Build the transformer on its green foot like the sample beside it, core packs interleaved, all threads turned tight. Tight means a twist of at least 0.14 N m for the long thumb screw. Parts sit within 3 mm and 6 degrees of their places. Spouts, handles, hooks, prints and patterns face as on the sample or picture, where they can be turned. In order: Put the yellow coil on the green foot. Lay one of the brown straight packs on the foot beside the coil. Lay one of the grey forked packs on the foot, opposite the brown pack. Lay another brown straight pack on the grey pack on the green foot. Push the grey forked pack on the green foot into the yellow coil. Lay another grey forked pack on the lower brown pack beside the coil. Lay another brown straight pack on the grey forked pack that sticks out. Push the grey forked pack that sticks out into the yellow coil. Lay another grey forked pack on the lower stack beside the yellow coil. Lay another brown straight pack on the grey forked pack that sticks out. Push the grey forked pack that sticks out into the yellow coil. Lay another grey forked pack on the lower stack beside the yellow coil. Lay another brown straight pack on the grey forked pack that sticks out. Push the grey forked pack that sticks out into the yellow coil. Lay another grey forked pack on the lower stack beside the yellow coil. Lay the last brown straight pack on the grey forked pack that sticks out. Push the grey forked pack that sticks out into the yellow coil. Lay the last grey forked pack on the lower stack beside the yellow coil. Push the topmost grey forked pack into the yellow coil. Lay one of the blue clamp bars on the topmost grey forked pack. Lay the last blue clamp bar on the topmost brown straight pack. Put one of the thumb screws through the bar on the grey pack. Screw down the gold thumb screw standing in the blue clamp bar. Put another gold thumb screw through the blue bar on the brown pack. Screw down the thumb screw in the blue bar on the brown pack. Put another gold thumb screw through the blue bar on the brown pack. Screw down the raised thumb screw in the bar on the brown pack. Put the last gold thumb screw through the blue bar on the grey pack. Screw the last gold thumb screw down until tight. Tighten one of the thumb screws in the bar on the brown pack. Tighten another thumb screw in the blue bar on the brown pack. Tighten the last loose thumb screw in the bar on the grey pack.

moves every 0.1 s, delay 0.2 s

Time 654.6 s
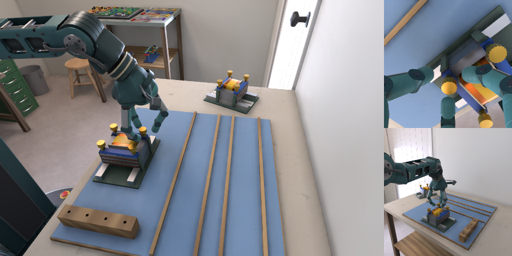C539 R467588359500600500401500485039t500472652i524514653m476514653e384525362

R500498500501469500500t500509497m511493495
R501499500500465500500t500497502i503502502m497502502
R501500500500464499500t500496504i507504504
R501501500500464500500t500498501i500500501m499500501
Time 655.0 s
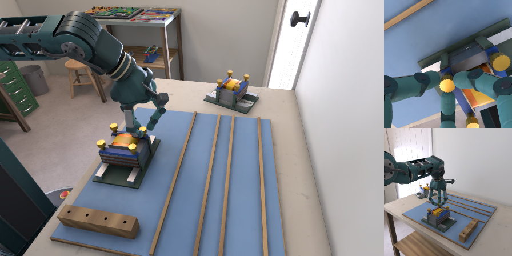C539 R466588359499600500409499458015t500482649i514508649m487507648e386524360

R500501500500467500500t500507497i490494496m509495496
R501500500500478500500t500512495i484491492m516491493
Rt500501502i503502502m499501503
Rt500494503i503502502m495503503
